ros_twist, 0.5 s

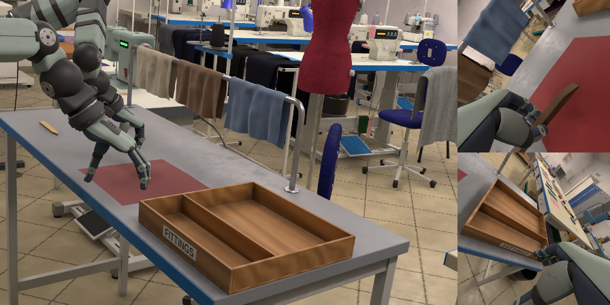R 471 -324 973, 0 0 -100, 100 0 0, 81, tips 13 -10 103, 18 89 104, 3 90 105, -11 90 102. L 450 162 876, -1 0 -100, -88 -48 0, 10, tips 13 -29 104, 17 -51 105, 3 -51 105, -11 -51 102. Base. Camera 584 -1333 1354, 8 95 -30, 99 -5 9

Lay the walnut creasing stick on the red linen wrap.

right_twist: {linear: {x: 0.000, y: -0.001, z: 0.000}, angular: {x: 0.00, y: 0.00, z: 0.00}}
right_gripper: {position: 0.081}
right_thumb: {thumb_x: 0.000, thumb_y: 0.000, thumb_z: 0.000}
right_index: {index_x: 0.000, index_y: 0.000, index_z: 0.000}
right_middle: {middle_x: 0.000, middle_y: 0.000, middle_z: 0.000}
right_ring: {ring_x: 0.000, ring_y: 0.000, ring_z: 0.000}
left_twist: {linear: {x: 0.014, y: -0.147, z: -0.031}, angular: {x: 0.00, y: 0.00, z: 0.06}}
left_gripper: {position: 0.000}
left_thumb: {thumb_x: 0.000, thumb_y: 0.000, thumb_z: 0.000}
left_index: {index_x: 0.000, index_y: 0.000, index_z: 0.000}
left_middle: {middle_x: 0.000, middle_y: 0.000, middle_z: 0.000}
left_ring: {ring_x: 0.000, ring_y: 0.000, ring_z: 0.000}
cmd_vel: {linear: {x: 0.000, y: 0.000}, angular: {z: 0.000}}
